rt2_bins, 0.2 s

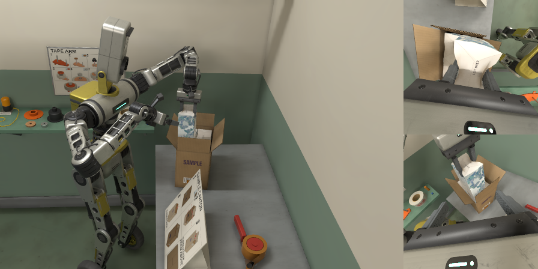R 336 26 466, 9 82 -57, 99 -11 0, 110. L 355 193 412, 4 -10 -99, -93 -36 0, 49. Base. Camera 1122 -1228 1400, -36 74 -56, 88 47 7

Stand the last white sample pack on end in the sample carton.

0 128 128 128 128 128 128 0 129 128 102 130 129 128 145 128 128 128
